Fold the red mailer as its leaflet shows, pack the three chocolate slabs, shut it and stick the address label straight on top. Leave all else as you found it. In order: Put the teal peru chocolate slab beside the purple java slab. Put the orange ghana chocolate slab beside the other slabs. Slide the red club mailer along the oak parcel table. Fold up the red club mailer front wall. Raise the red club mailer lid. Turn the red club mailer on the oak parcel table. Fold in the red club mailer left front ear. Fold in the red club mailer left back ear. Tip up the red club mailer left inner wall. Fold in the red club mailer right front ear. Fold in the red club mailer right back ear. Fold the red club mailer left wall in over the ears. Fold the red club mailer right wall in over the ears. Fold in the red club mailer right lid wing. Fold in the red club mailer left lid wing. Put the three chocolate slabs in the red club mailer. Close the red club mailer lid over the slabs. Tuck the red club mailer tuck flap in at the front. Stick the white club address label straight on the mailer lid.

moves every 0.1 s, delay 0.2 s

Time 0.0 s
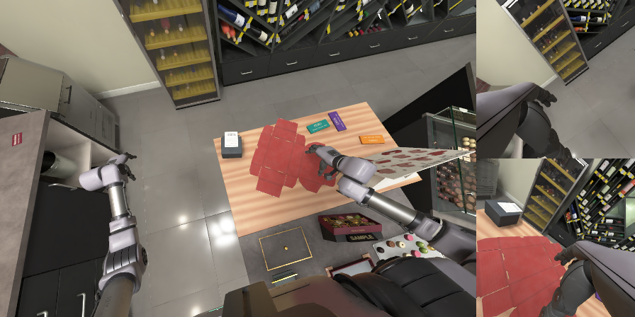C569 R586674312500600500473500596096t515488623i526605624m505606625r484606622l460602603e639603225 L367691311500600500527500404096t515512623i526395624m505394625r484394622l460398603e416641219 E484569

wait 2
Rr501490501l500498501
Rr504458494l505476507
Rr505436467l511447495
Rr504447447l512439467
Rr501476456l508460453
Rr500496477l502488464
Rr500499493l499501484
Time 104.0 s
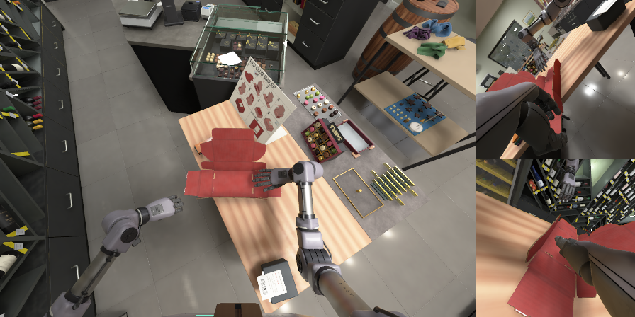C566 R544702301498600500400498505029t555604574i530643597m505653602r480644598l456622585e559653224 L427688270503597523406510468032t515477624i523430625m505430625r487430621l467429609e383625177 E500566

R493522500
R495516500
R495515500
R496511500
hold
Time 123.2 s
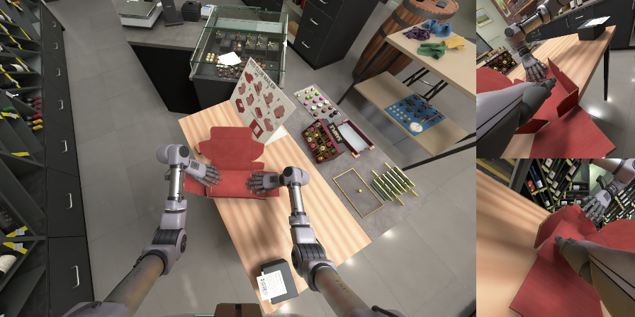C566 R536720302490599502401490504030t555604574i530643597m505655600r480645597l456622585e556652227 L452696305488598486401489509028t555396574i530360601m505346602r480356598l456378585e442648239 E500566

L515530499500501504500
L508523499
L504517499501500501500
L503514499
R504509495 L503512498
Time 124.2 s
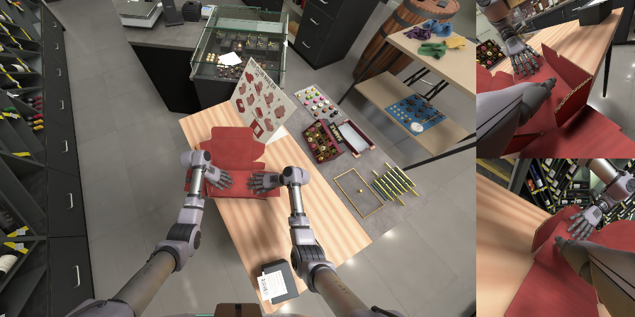C566 R536717302492600502400492505026t555604574i530642599m505649607r480645597l456622585e555652226 L463713306483598486402485511030t555396574i530360601m505343597r480353595l456378585e455646242 E500566

R521459496498501495500i500500499 Lm500506507r501505506
R523453496m500506497 Lm500506508
R521460486500503498500i500499500m500521487 Lm500507509r501506506
R517472471504508500500i500499500m500523484 Lm500508509r501505506
R514483456507513501500i500504495m500516487 Lm500509510r501505506
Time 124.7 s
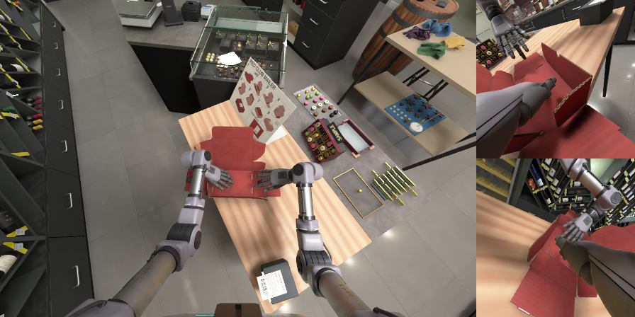C566 R545698300498600501400498507015t555604574i530640601m505629622r480645597l456622585e559653223 L463713306483598486402485511030t555396574i530360601m505343597r480353595l456378585e455646242 E500566

R513490447509515501500m500509491 Lm500510510
R511492444510515502500m500507493 Lm500510511r501506506
R509493443510514502500
R507494455508511502500 Lm500509510r501505506
R503497477i500499500 Lm500510511r501506506
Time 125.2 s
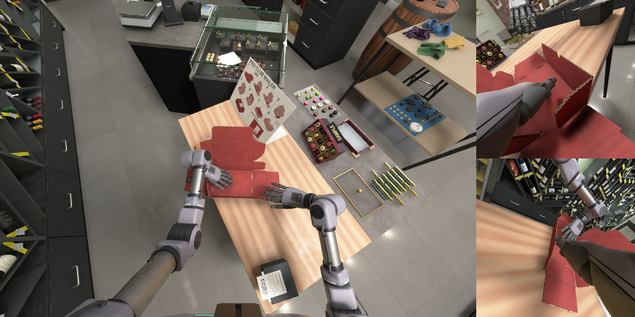C566 R552690276498599516405493530027t555604574i530641600m505652604r480645597l456622585e575651188 L464713306484598486402485511029t555396574i530359601m505345599r480355597l456378585e455646242 E500566

hold
R499500500500500500500i500499500 Lm500511512r501505506
Ri501505494 Lr501506507
Lm500511512
L497507497m500512512r501505506
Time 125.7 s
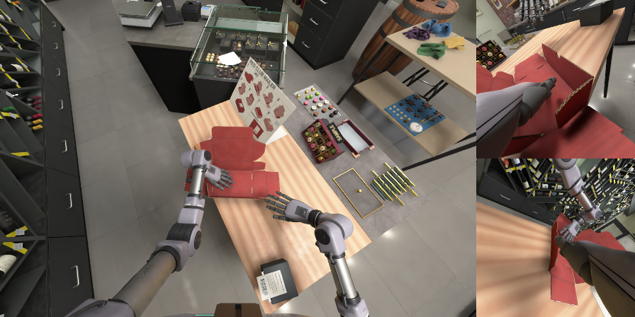C566 R553689268499598522407490537026t555604574i529637604m505653602r480645597l456622585e582643171 L464713306484598486402486511029t555396574i530359601m505345600r480355597l456378585e455646242 E500566

R500500499 L496509496
L496509496m500511511
Ri500499500 Lm500512512r501506506
Ri500503496 L497509496m500513513
hold
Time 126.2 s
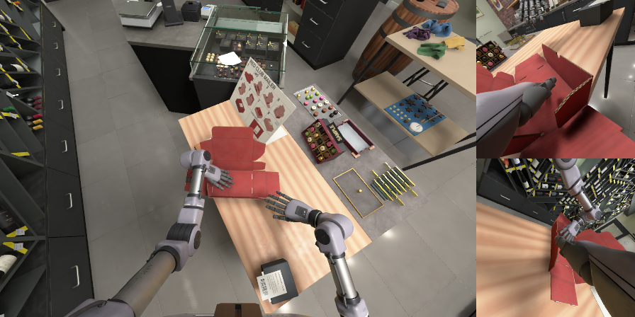C566 R553689268499598522407491536028t555604574i530640601m505653602r480645597l456622585e582643171 L464713306485598486402486511029t555396574i530359600m505345600r480355598l456378585e455646242 E500566

Lr501505505
Lm500513513
Ri500499500 Lm500514514
Rt501499501i500498502m500499501
Rt501495507i499495505m500474519r501490509l500498502
Rt497488513i498485512m500419520r505449524l505480515 Lm500515514
Rt488482517i498482513m500392481r509404503l514435514
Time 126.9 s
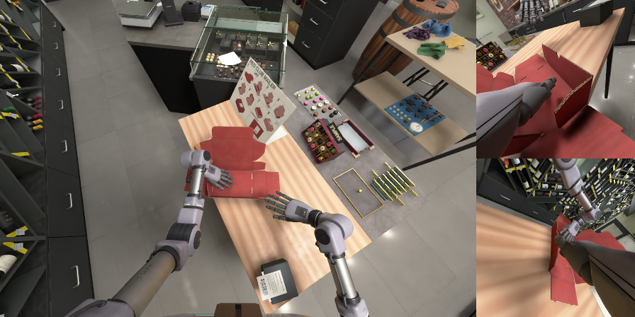C566 R553689268499598522407491536026t555604574i530638604m505653602r480645597l456622585e582643171 L464713306485598486402487512029t555396574i530359600m505345600r480356598l456378585e454646242 E500566

Rt478480513i498480511m500416443r508405456l517417480 Lm500515515
Rt483486508i499488505m500463446r504442442l512437456
Rt488494501i499494502r500485459 Lm500515515
Rt497496502i500496501m500500493 Lm500516515
Rt498497501i500503498m500501495r500501494l500500494
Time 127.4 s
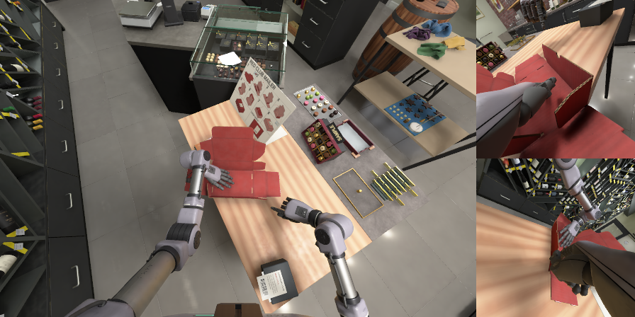C566 R553689268499598522407491536000t537582593i526610623m505539573r489536574l473538576e582643171 L464713306486598486402487512029t555396574i530359600m505345601r480356598l456378585e454646242 E500566

R495511500503501499500t499498501i500504498r500502496l500501496 Lr501504504
R485530501508501498500m500501498 L496509496m500516515
R478540503509501498500 L495510496
R479536507 Lr501504504
R485529512
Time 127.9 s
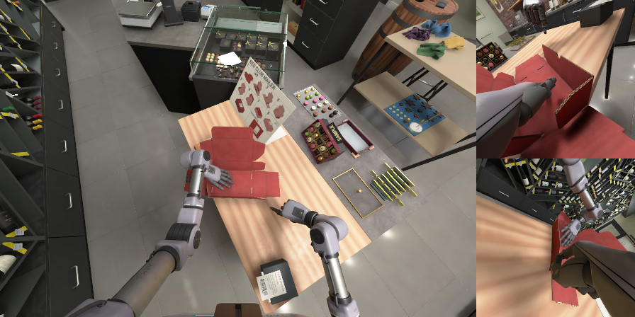C566 R551695269500596527408490537000t533578595i526605624m505540564r489538559l473536555e572645169 L464713306486598486401487512028t555396574i530359600m505346601r480356598l456378585e454646242 E500566

R492522515 Lm500517516r501505505
R501512519 Lr501504505
R510503525
R512497530 Lm500518516
R506495534498499500500
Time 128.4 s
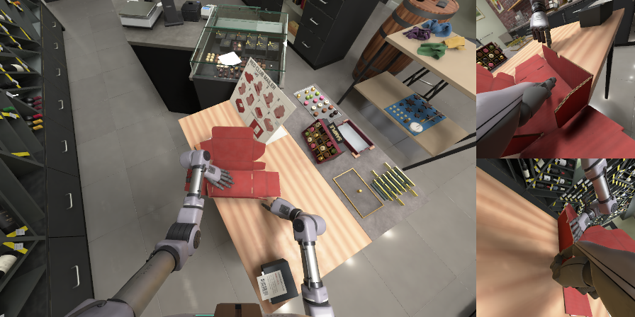C566 R544709276501595531408489537000t533578595i526605624m505540564r489538559l473536554e558650176 L464713306486598486401488512029t555396574i530359600m505346601r480356598l456378585e454646242 E500566

R496495534494497502500i501505497 Lm500518516
R487494533489494504500i501505497
R480494529486492505500i501506496 Lm500518516
R474495522485491505500 Lr500503504
R469498514485490504500i501505495
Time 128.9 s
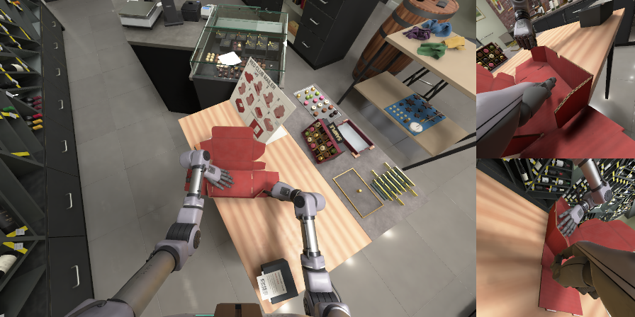C566 R545707294497597522406490533000t533578595i526605624m505540564r489538559l473536554e561655199 L464713306486598486401488512028t555396574i530359600m505346601r480356598l456378585e454646242 E500566

R466501508486490503500i501504496
R466505499486490503500i500503496 Lm500518517
R470508491487489502500i501506496 Lr500502502
R477508488489491502500i501508496
R487505492493495501500i500502500 Lm500519517
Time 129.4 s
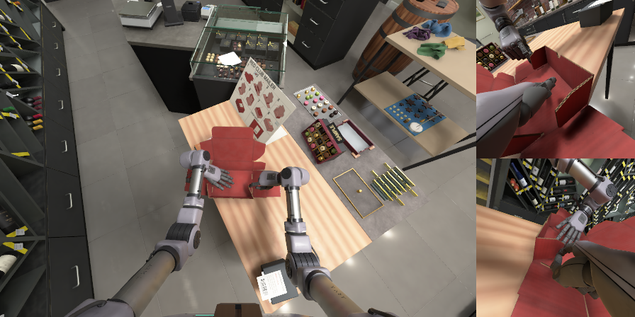C566 R528707300488599494402490518000t533578595i526610619m505540564r489538559l473536554e549653222 L464713306486598486401488512029t555396574i530359600m505346601r480356598l456378585e454646242 E500566

R496503496i500499502 Lr500502502
Ri500497503
R502500500501500500500i500497502 Lm500520517r500502502
R506498502503502500500i500497502 Lr500503503
R514495505506505499500
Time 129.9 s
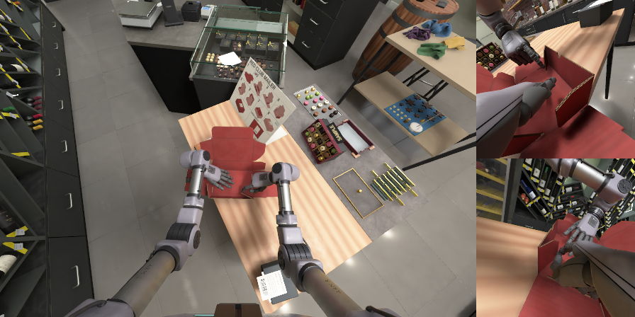C566 R521709296488598482401490510000t533578595i527614618m505540564r489538559l473536554e544652227 L464713306486598486401488512029t555396574i530359600m505346601r480355598l456378585e454646242 E500566

R523493507510509498500i500498502 Lm500520518
R529494505513511498500i500500501
R533496499514511497500i500499501 Li500497497
R534499491514510496500
R532502483515510496500 Li500497497
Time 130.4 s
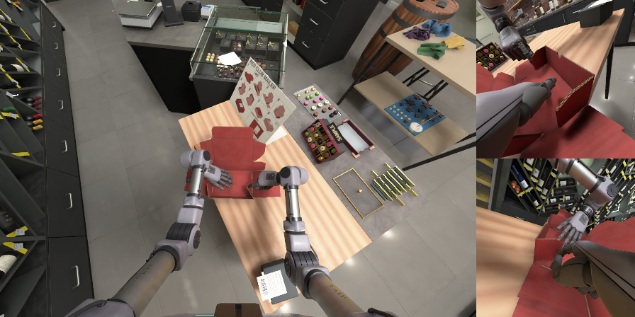C566 R531706300489599498403489520000t533578595i527611621m505540564r489538559l473536554e551654220 L464713306486598486401488512029t555396574i530359600m505346601r480356598l456378585e454646242 E500566

R523503483512507497500 Li500499498r500502502
R510502491
R502501499 Li500499498m500521518
R500501500500500500500 Li500499498
hold
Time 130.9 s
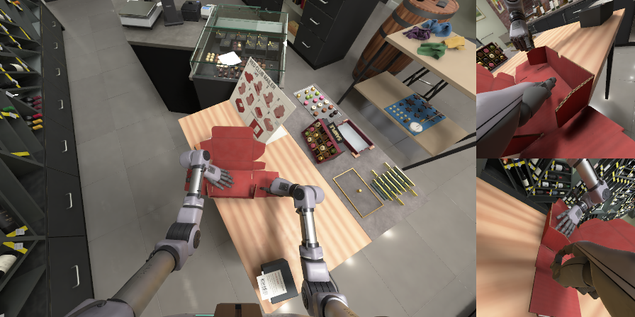C566 R544706295495598520406489532000t533578595i526610621m505540564r489538559l473536554e561655202 L464713306486598486401488512029t555396574i530358598m505346601r480356598l456378585e454646243 E500566

Lm500521519
hold
Lr500502503
R500501498 L496510496
hold
Lr500502502
Lm500521518r500501501
hold
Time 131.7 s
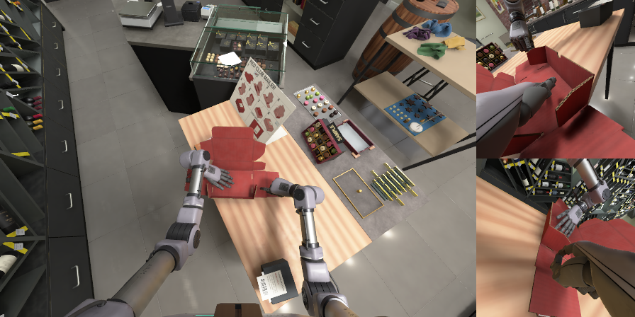C566 R544707295495598520406489532000t533578595i526610621m505540564r489538559l473536554e561655201 L464713307487598486401488512029t555396574i530359600m505346601r480355598l456378585e454646242 E500566

R502500500499501500500 Lr500502502
R513501509493503500500 Lm500522519
R524502520486506500500
R528500527484508500500
R527500528483508500500
R520499532484509499500
R511498539485510498500 Lm500523519
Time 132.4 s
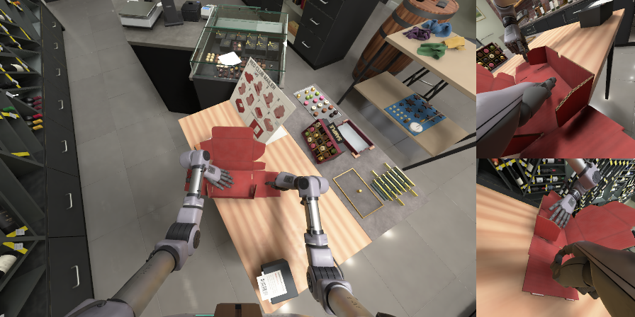C566 R552707302496600504409495540000t533578595i526610621m505540564r489538559l473536554e567654214 L464713306487598486401488512029t555396574i530359600m505346601r480355598l456378585e454646242 E500566

R504497545485510498500
R499496546485511497500
R491497537488511496500
R482499525491511496500
R472502511494512495500
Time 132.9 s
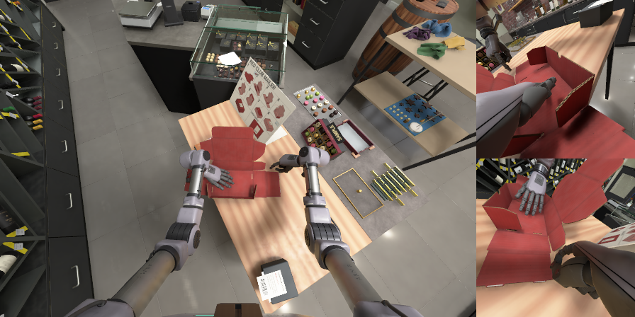C566 R558706323496597475418511556000t533578595i526610621m505540564r489538559l473536554e565644246 L464713307487598486401488512028t555396574i530359600m505347602r480356598l456378585e454646242 E500566

R465502499496511495500
R474502488498509496500 Lm500522519
R489500483499506497500 Lr500501501
R502498475499503498500
R507496468
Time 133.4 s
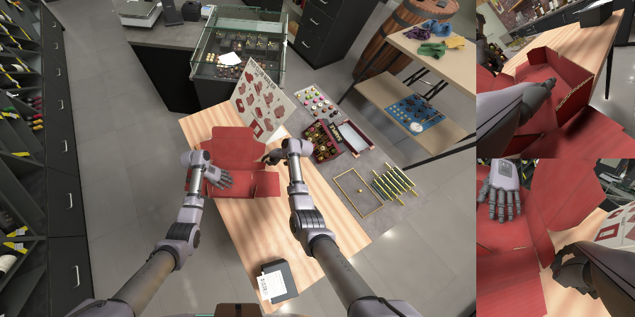C566 R545705328498594465432524569000t533578595i526610621m505540564r489538559l473536554e553641251 L464713307487598486401488512028t555396574i530359600m505346601r480356598l456378585e454646243 E500566

R505496465502498501500
R497497468504495503500 Lm500523520
R491498474507491504500
R487498483510488505500
R483499488511487506500 Lm500524520
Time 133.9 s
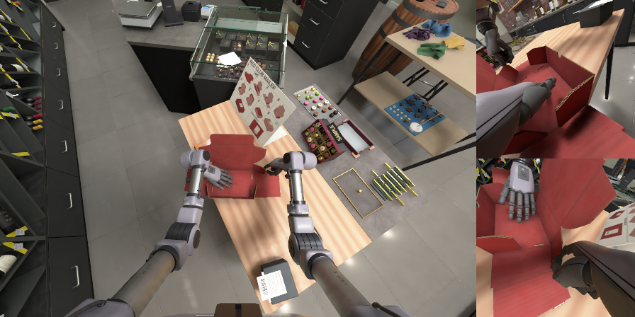C566 R545703313498595468431522569000t533578594i526610621m505540564r489538559l473536554e553650234 L464713306487598486401488512028t555396574i530359600m505346601r480355597l456378585e454646243 E500566

R478500493512488506500
R472503498514490505500
R468506503515493503500
R469509509516495502500
R472512514516497501500i500502499
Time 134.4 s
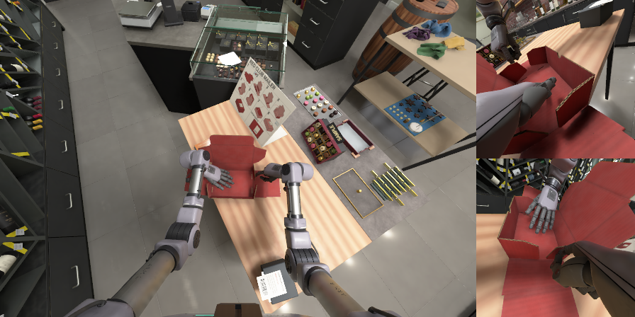C566 R535703308494599489417501556000t533578594i526609622m505540564r489538559l473536554e549653223 L464713307487598486401488512028t555396574i530359600m505346602r480356598l456378585e454646243 E500566

R480511514512498501500
R488508510508499501500
R496503505
hold
R501500497499500500500
